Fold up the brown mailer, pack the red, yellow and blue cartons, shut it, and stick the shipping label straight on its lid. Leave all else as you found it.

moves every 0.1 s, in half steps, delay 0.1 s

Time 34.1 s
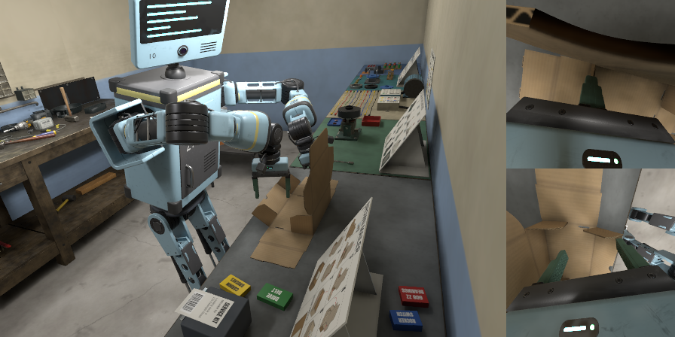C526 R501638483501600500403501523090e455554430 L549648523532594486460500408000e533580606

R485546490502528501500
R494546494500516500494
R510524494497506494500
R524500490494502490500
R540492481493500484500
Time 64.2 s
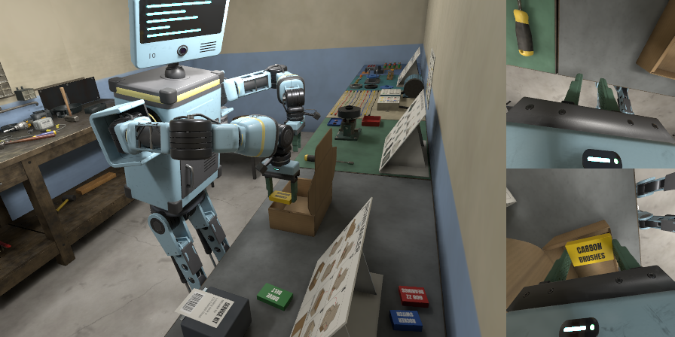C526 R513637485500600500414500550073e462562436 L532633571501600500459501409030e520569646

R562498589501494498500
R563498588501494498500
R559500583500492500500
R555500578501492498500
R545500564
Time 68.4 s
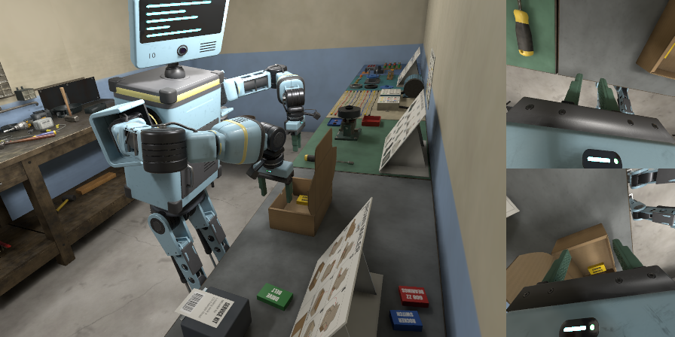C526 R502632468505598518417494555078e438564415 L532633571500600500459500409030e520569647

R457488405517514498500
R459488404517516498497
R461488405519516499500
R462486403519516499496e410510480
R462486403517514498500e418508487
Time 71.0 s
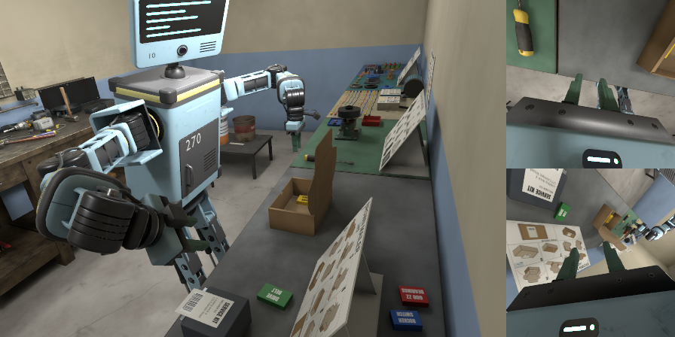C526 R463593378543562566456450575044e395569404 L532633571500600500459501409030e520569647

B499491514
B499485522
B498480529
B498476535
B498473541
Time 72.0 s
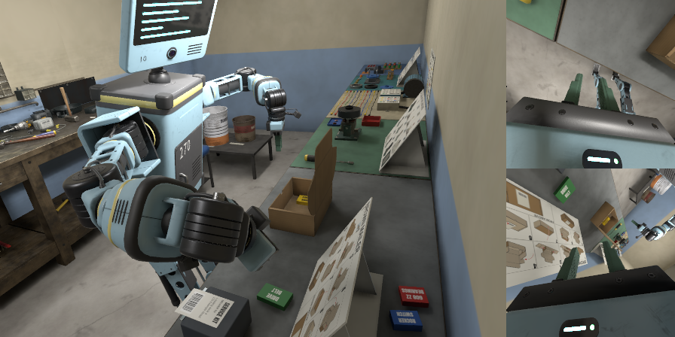C526 R495593372524562575438450561044e421569381 L512633576500600500484500401030e484569647

B498463557
B499464555
B499465553
B498467550
B498470547
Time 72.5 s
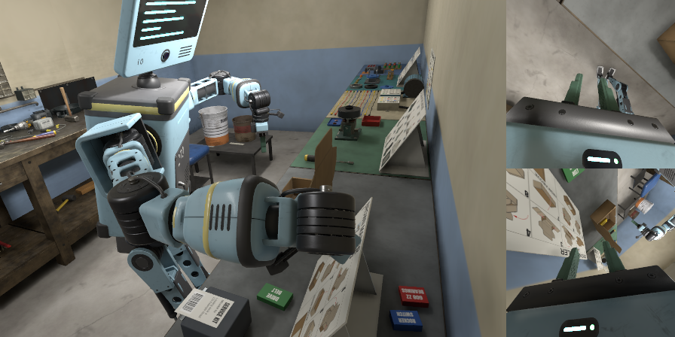C526 R522593374508562578427450547044e447569367 L496633576500600500505500400030e453569640

B498473541
B499477535
B499481529
B499485522
B499490515
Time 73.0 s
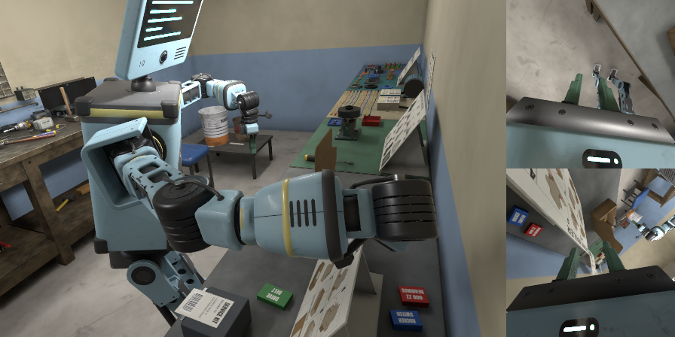C526 R539594377497562578421450537044e467569360 L485633575500600501518501402030e433569631

B499496507
hold
hold
hold
hold
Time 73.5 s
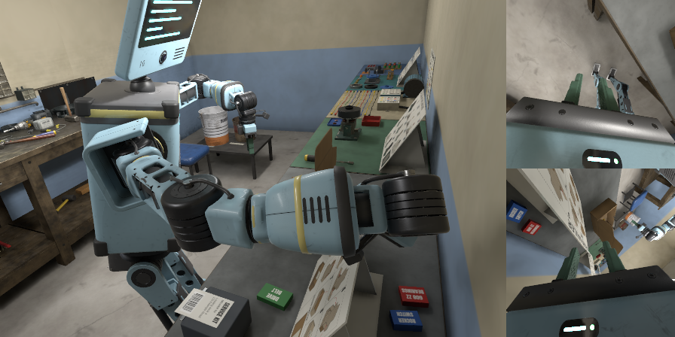C526 R540593379496562578421450535044e471569359 L484633575500600500520500402030e429569629

R498532508
R494562519
R495572518
R497568510
R498556503
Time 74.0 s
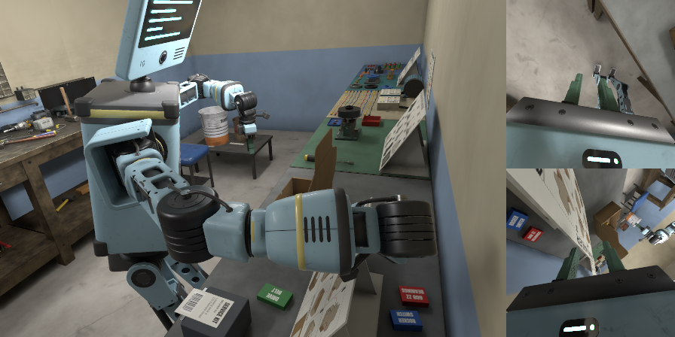C526 R540606381496562578421450535044e468572358 L484633575500600501520501402030e429569629

R499540502
R500520500
R500506500
hold
R500500500499500502460
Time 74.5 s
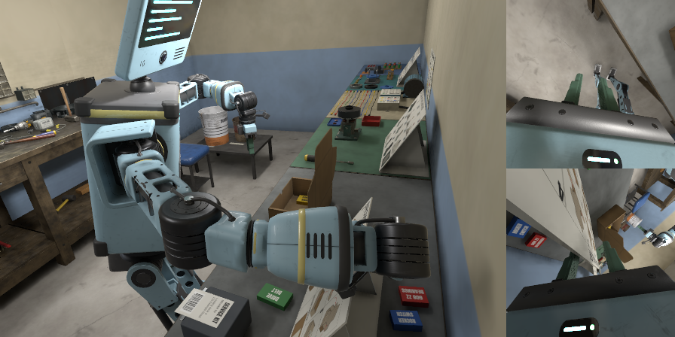C526 R540613382496562578421451535044e468575357 L484633575500600501520501402030e429569629

R500500500499500502460
R500500500500500500464
hold
hold
hold
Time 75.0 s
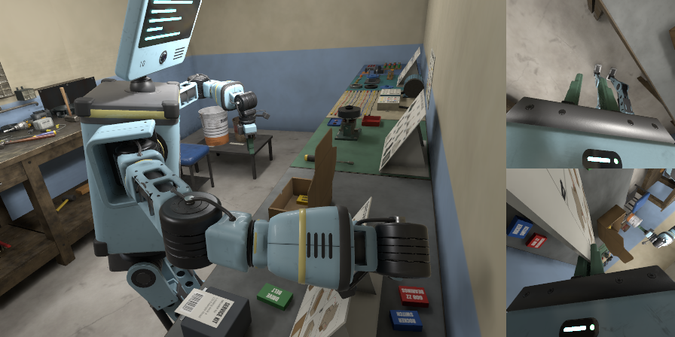C526 R540613382496563578421450536003e468575357 L484633575500600501520501402030e429569629

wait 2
R501478503
R504458509
R516460534500502500500
R529478559502504501500
R535490572502506501500
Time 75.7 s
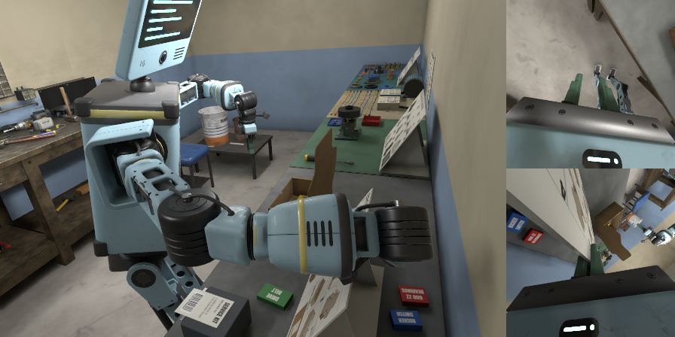C526 R541607385496563578421451536003e468573358 L484633574500600501520501402030e429569629

R537496573
R535498572500504500500e524492518
R534500574500506500500
R534498574502506501500
R535498572502504501500
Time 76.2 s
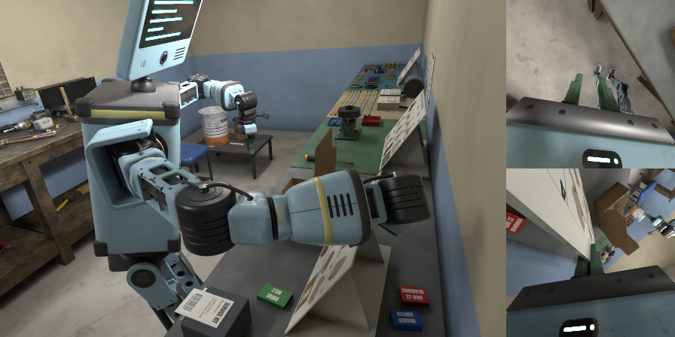C526 R551606404500563578423450540003e474572362 L484633575500600501520501402030e430569629

R536500575500504500500
R535500572500506500500
R534498574502506501500
R535498572502506501500
R535498572500504500500
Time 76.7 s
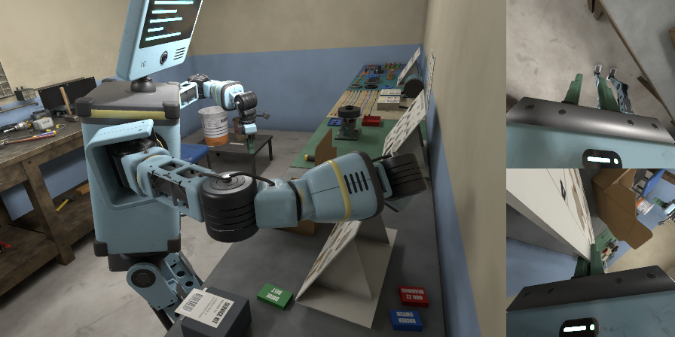C526 R561606424504562578425450544003e483572370 L484633575500600501520501402030e430569629

R535500572499504502500
R534500574499506502500e536492547
R534500574500506500500e533492548
R535496572501506498500e534494551
R535502572502504501500
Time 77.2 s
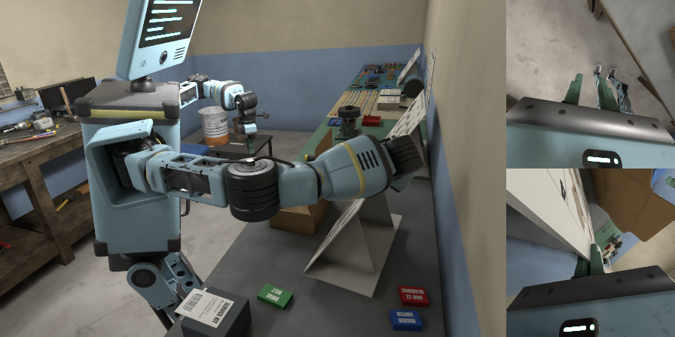C526 R572606446508562578427450548003e495571385 L484633575500600501520501402030e429569629

R535498572502504501500
R535500572500506500500
R531512563500506500500
R522526551
R514532528
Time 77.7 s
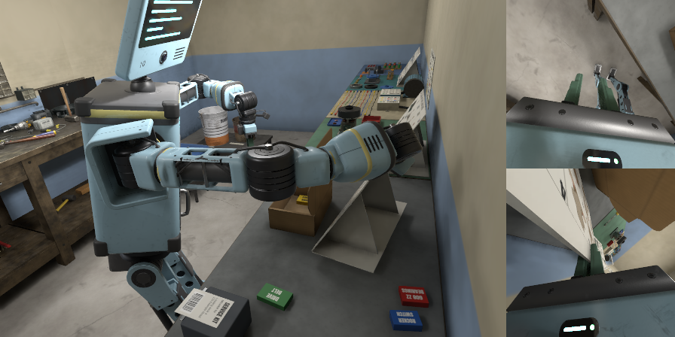C526 R581607463512562577429450551003e501572398 L484633575500600501520501402030e429569629

R504530509
R499518497
R498504499
R500500500502502501500
hold
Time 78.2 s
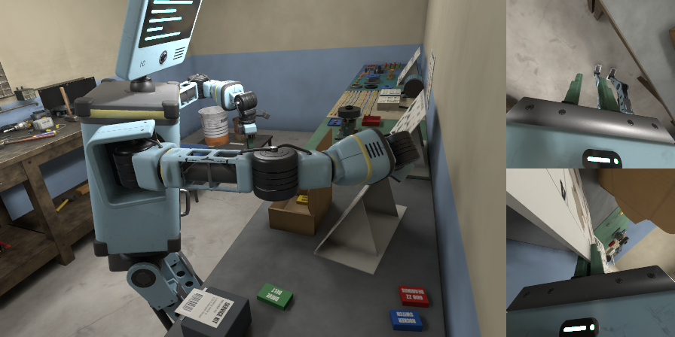C526 R583613467512562577430450551003e503575403 L484633574500600501520501402030e429569629

hold
R500500500500500500540
R500500500500500500540
R499502502502500501532
hold
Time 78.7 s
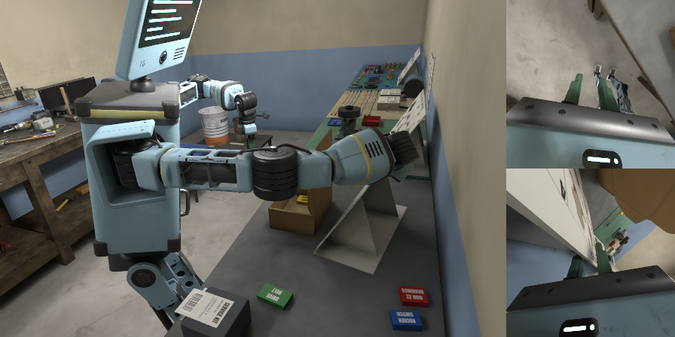C526 R583613467512562577430450551034e503575402 L484633575500600501520501402030e429569629

R500500500500500500500
hold
R500494500
R500464500
R498432495499502502500
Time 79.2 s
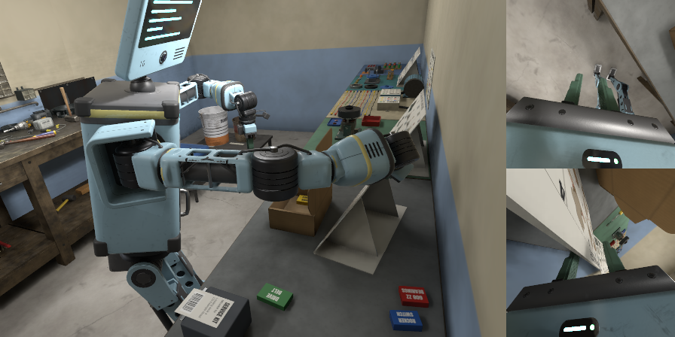C526 R583612467512562577430450551044e503574402 L484633575500600501520501402030e429569629

R491424470495508502503
R487440440490516501505
R481466414486522501500
R478488399482526504503e453464417
R477500393482528504500e450470422
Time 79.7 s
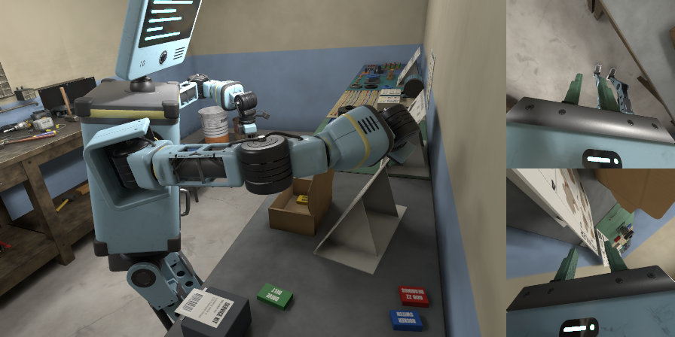C526 R579597453521569570438454564052e495563386 L484633575500600500520500402030e429569629

R476500395482528504503e447476430
R476500395482528504500e449480440
R479512394481530505504e451486448
R487532399479532504500
R496554409477534505503
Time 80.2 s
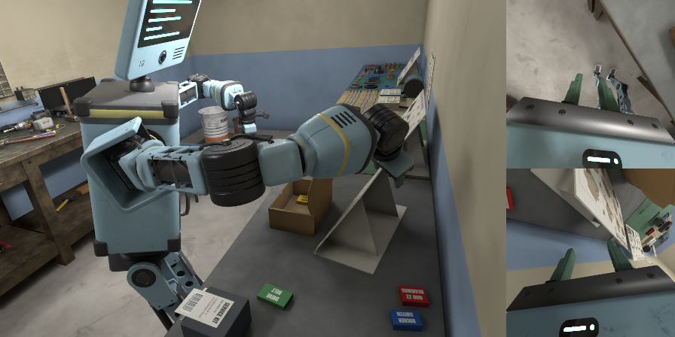C526 R573599424535580549461464585059e481559370 L484633575500600501520500402030e429569629

R506576428477534505500
R516590447479532504503
R519600462482530504500
R521602470482530504503e524510523
R521600470482528504500
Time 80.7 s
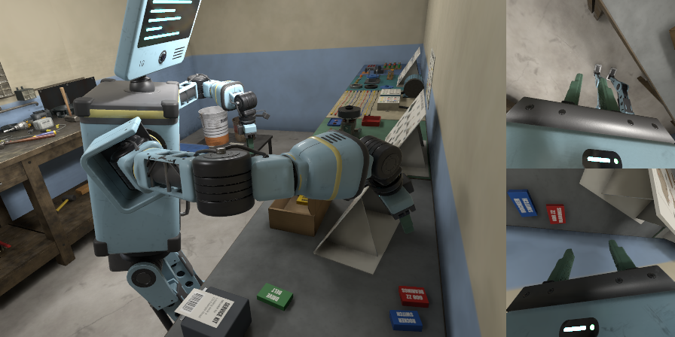C526 R576622408541588521490481598068e483562371 L484633575500600501520501402030e429569629

R523598471482528504503
R520596472483526502500
R518588476485524503500e532538536
R513570480487520502500
R510554485490514501500
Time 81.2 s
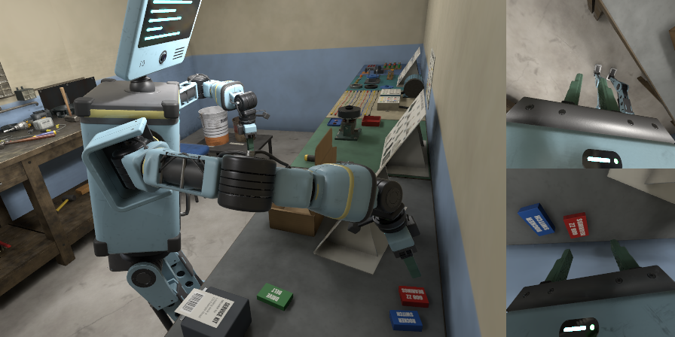C526 R581645401541591499513495599071e490568379 L484633575500600501520501402030e429569629

R507528492496508500500
hold
hold
hold
R501522489499502502500
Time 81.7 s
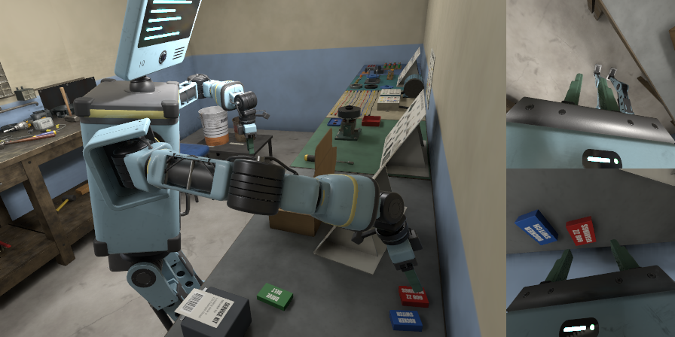C526 R582652399540591493520499598071e493571382 L484633575500600501520501402030e429569629

R503544479
R502552480500502500500
R501546489
R499538497
R498528499
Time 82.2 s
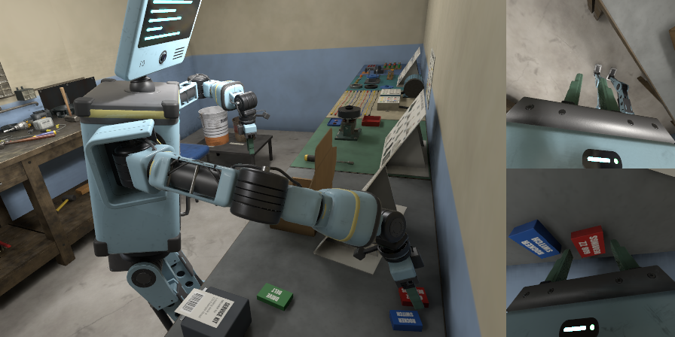C526 R582663395539592492521500598071e494577384 L484633574500600501520501402030e429569629

R502514501
hold
R500506500500500500460
R500504500500500500460
R501504503502500501460
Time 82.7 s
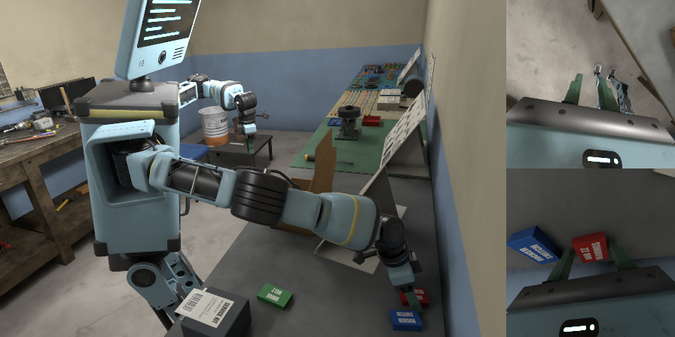C526 R582665395540591491522500598052e494579385 L484633575500600501520501402030e429569629

R502504505502500501460
R502504505500500500490
R502504505500498500490
R501504503502498501490
hold
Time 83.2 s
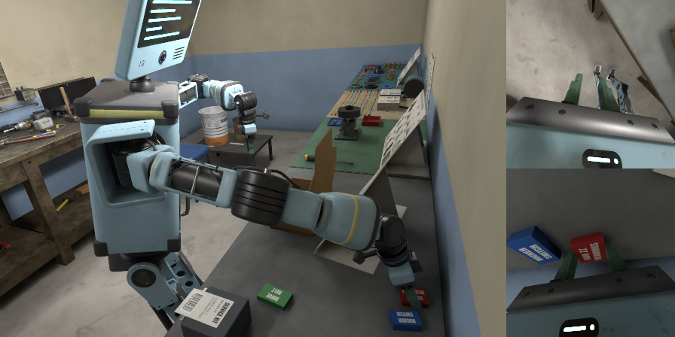C526 R582665395540591491522500598049e495579385 L484633575500600501520501402030e429569629

hold
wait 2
R496468503
R485436506500498500500
R454434513499488502500e464460446
R418460523496476507500e451472436
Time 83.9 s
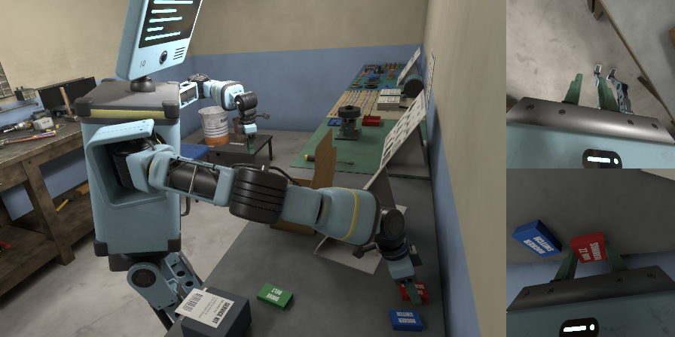C526 R580657397540591492520500598049e491573379 L484633575500600501520501402030e429569629

R402476528495472509500
R398482531495472509500
R396490531497472510500
R396490531497472510500e447506452
R395488533497472510500
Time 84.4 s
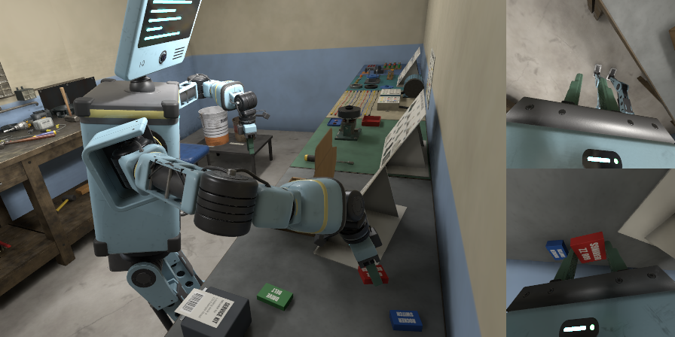C526 R556652404535594497497504600049e479570366 L484633575500600500520500402030e429569629

R396486536494472510500
R402482544494472510500
R407480552495470509500
R411476558497470510500
R417472564496472511500
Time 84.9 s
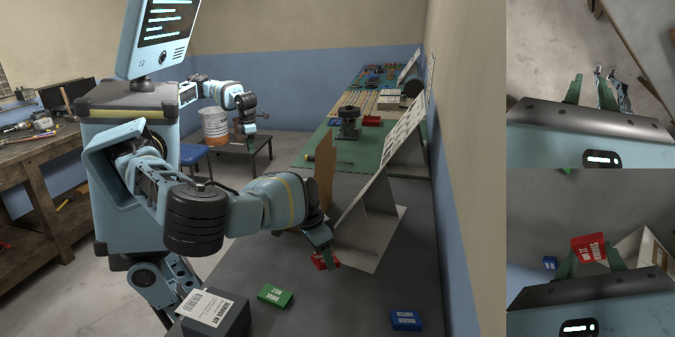C526 R530647415527596501471507595049e469571358 L484633575500600501520500402030e429569629

R424468567494472510500e520480513
R425468573494472510500e531474522
R431468579496470511500e544472536
R441470582497470510500e553470548
R460478590494468510500e570468568
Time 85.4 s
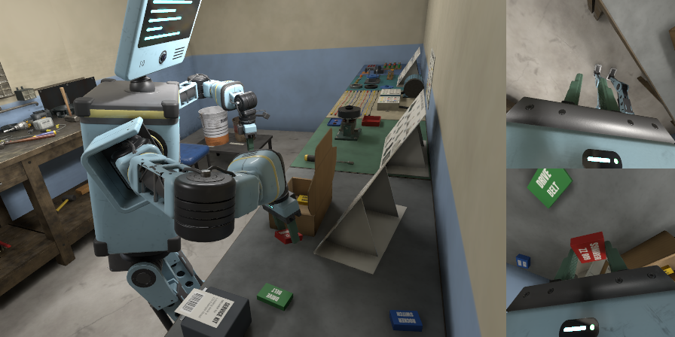C526 R508638437517598503443507582049e478564365 L484633575500600501520501402030e430569629

R481484599494468510500e580470588
R506494604496470511500e578478598
R523502602497470510500e569488602
R535504597498472508500e557494603
R541506596498472508500
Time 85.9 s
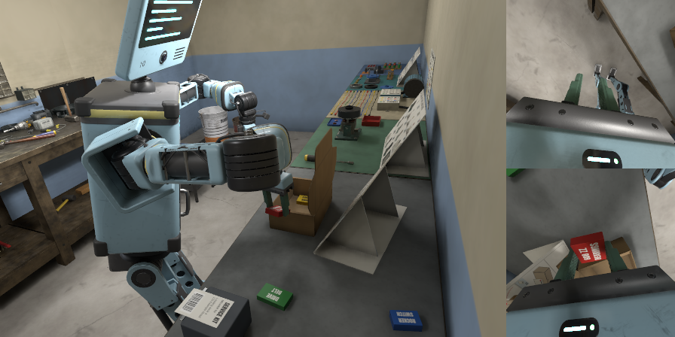C526 R508635463507600502422504562049e497559392 L484633575500600501520501402030e429569629

R539508590498474508500
R537506582496478507500
R531504568497482505500
R522502551499486502500
R512502527500492500500
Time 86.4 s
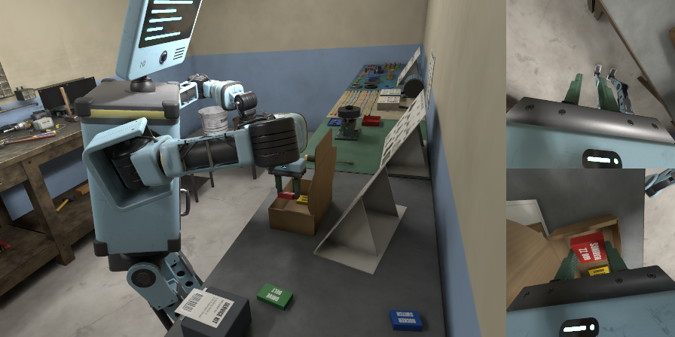C526 R517637485500600500411500545049e505561413 L484633575500600501520501402030e429569629

hold
R501500498502500501500
hold
R500500500
hold
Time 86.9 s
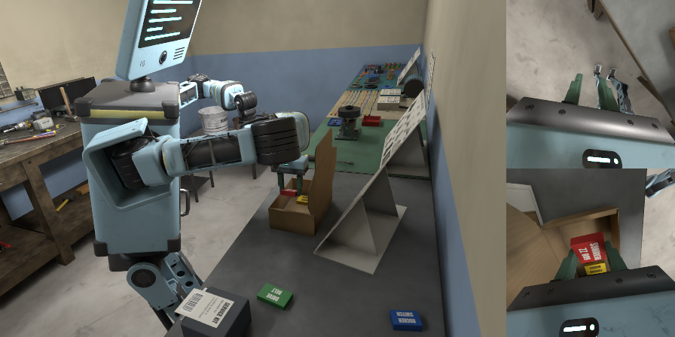C526 R518637487500600501410500543049e505562414 L484633575500600501520501402030e429569629

hold
R502530505500500500507
R505562512
R504578509e507538524
R503578506
R501576503
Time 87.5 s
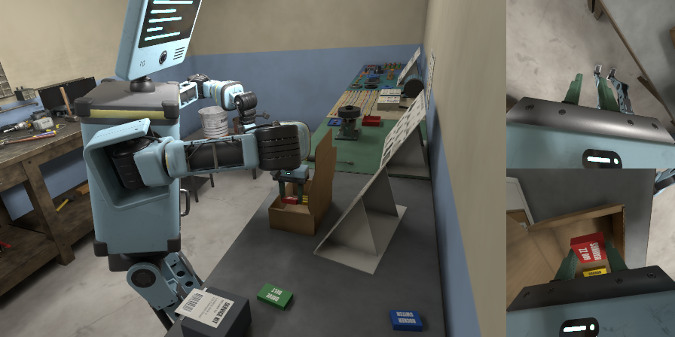C526 R519650489500600500410500543050e506569419 L484633575500600501520501402030e429569629

R497570501
R500554500
R500540500500500500515
R500520500
R500508500
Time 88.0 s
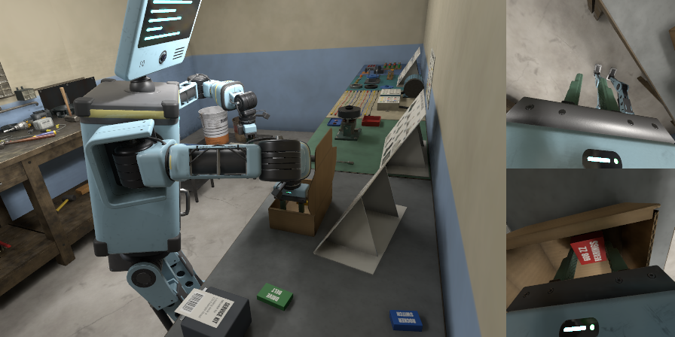C526 R519665489500600500410500543063e506577421 L484633575500600501520501402030e429569629

hold
R500500500
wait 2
R500462500
R500424500
R501400498e498438483
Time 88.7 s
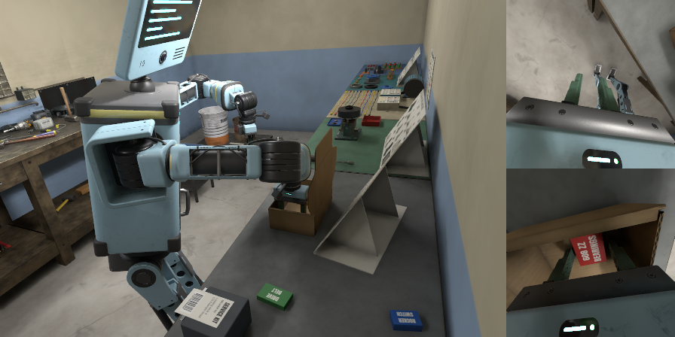C526 R519660489500600500410500543065e506573419 L484633575500600501520501402030e429569629

R498402492500502500500
R486416467501508498500
R475442438500516496500
R465470414503522495500
R459492404503524495500
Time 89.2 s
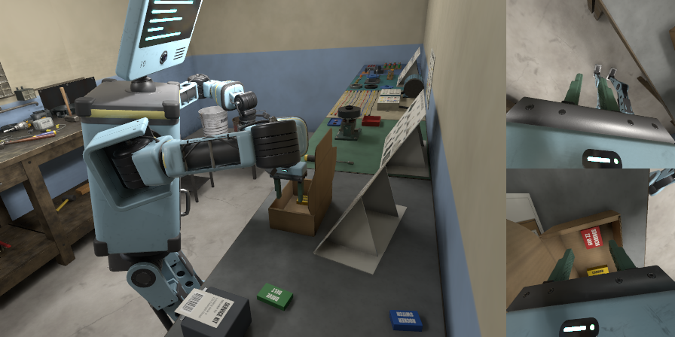C526 R515639480503600501413502550065e502561404 L484633575500600500520500402030e429569629

R459500402503526495500e458492399
R460500403503526495500e450496401
R463500402503526495500e441504401
R469504398503528495500e431514398
R491506397504530493500e422520402
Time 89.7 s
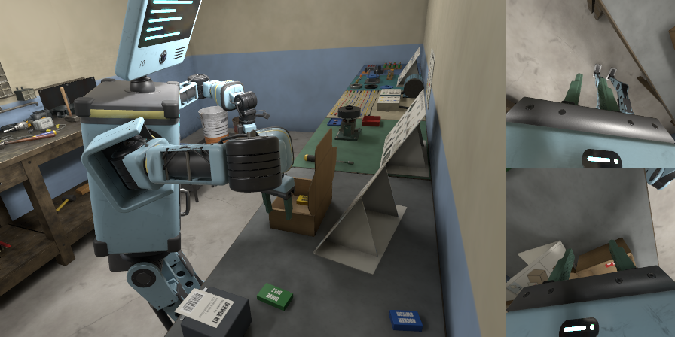C526 R504639453509600504428504570065e487562376 L484633575500600500520500402030e429569629

R517508400502532492500
R544512408502532492500
R566514418504528493500
R578516425504528493500
R584516430503528495500
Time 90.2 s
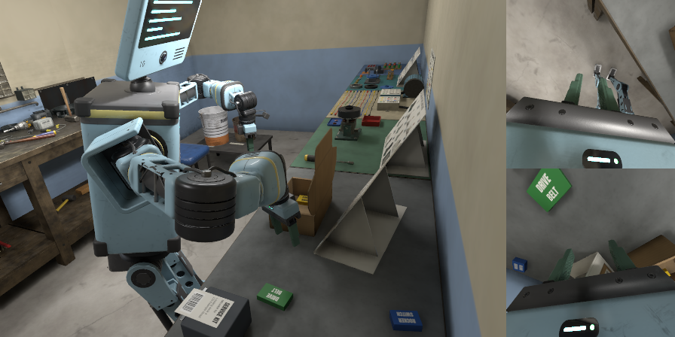C526 R512641430516599504449505586065e472567361 L484633575500600501520500402030e429569629

R586516431501526494500e490502492
R585514433502526492500e498500499
R584514435504526493500e503502502
R584516435504526493500e509504505
R585516433502526492500e515504510
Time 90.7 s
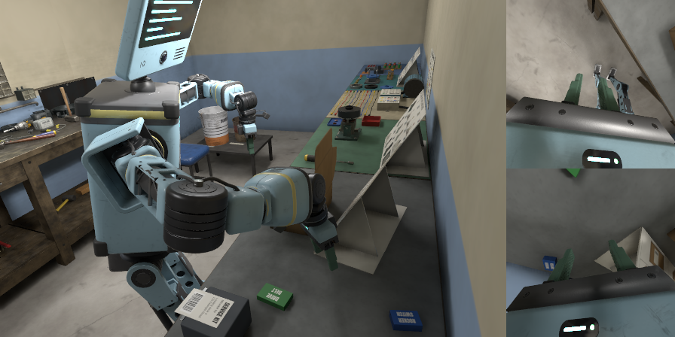C526 R534646411522598502472504596065e470569359 L484633575500600501520501402030e429569629

R585516433502526492500e521504516
R584516435504526493500e526504519
R584518435504528493497
R581518437504526493500
R576512441504524493500
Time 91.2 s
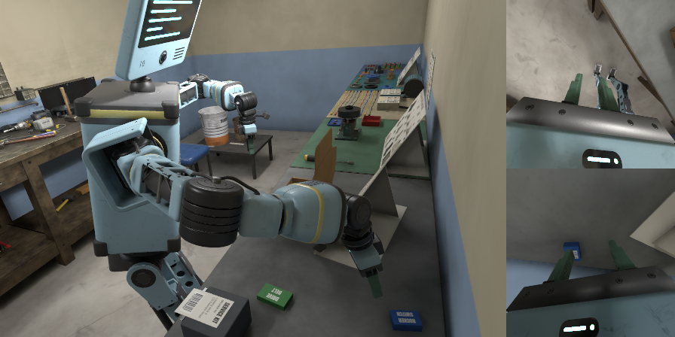C526 R557650392528596499497502600062e476571363 L484633575500600501520501402030e430569629

R561512452501518494500
R547510464500514496500
R528506483502508497500
hold
R500500500
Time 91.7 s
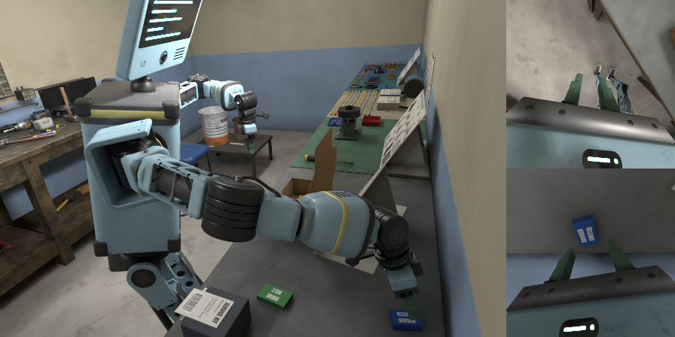C526 R572653380532595496513499599062e483574370 L484633575500600501520501402030e429569629

hold
R500504500
R500522496500502500500
R499542490
R499550493500502500500
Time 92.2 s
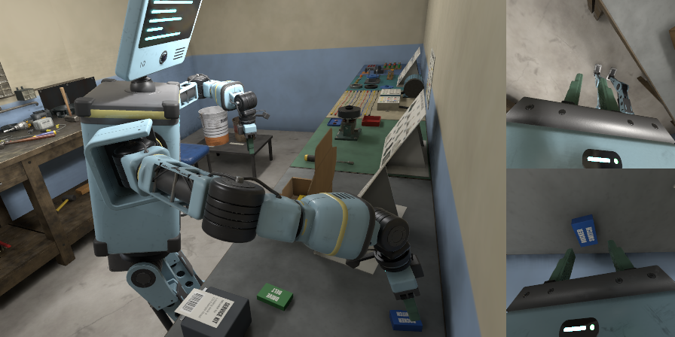C526 R571655380532595496513499599062e483575370 L484633575500600501520501402030e429569629

R500546496
R500538500
R500528500
R500514500
hold
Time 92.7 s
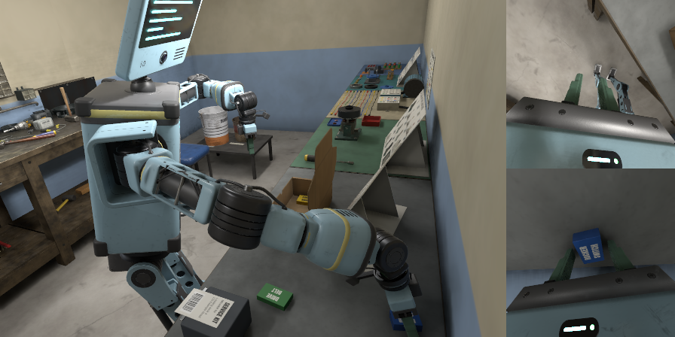C526 R571665379532594496514500599062e485580372 L484633575500600501520501402030e429569629

hold
R498504499499500502460
R498504499500500500460
R500504500502500501460
R499504502502500501460
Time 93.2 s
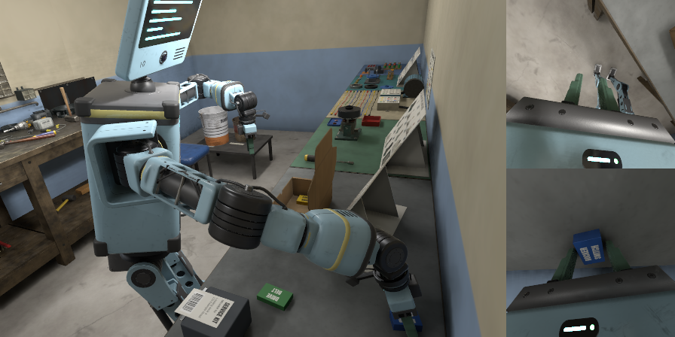C526 R571666378533594495514500599041e485580372 L484633575500600501520501402030e430569629

R501504503502500501490
R501504503502500501490
R501504503500500500490
hold
hold
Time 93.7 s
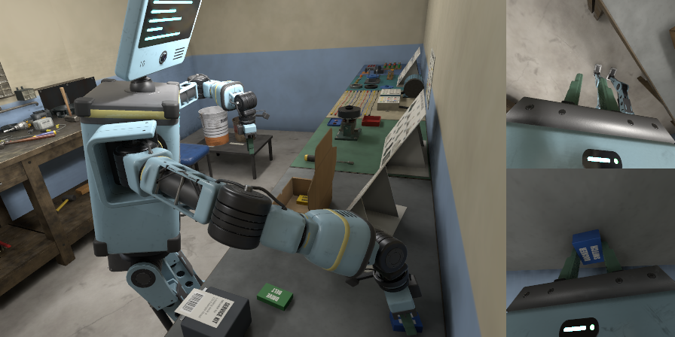C526 R571666378532594495515501599039e485580372 L484633575500600501520501402030e429569629

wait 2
R497468505
R490434513502498501500e483462481
R466430532499488502500e471456470
R439452556497480505500
R424472567496476507500
